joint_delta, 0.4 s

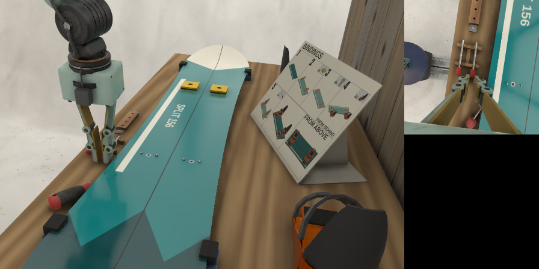R joints 94 38 107 12 36 -104, 15 -742 -4, 12 0 -99, -1 -100 0, 13. Torso joints 20. Base. Camera -760 -1088 483, 88 11 -46, 15 -99 7

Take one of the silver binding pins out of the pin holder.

R500489499497511504487 B500500500
